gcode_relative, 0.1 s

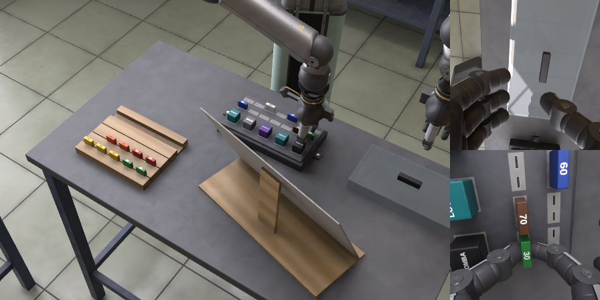R 471 3 914, -11 4 -99, -88 46 11, 2, tips 0 -10 142, 23 78 145, 0 9 145, -23 78 145. L 586 278 1056, -6 3 -100, 89 -45 -7, 29, tips 0 24 145, 23 -23 147, 0 -23 147, -23 -23 147. Base. Camera 1553 -99 2075, -65 -8 -76, -11 99 -1

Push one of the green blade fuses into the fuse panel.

T1 G91 G1 X-0.1 Y0.4 Z2.8 A0.0 B0.0 C0.0 S0.0
T1 M100 (thumb) 0.0 -9.5 4.5
T1 M100 (middle) 0.0 15.1 9.0
T2 G91 G1 X0.3 Y-0.1 Z-0.2 A0.0 B0.0 C0.0 S29.8
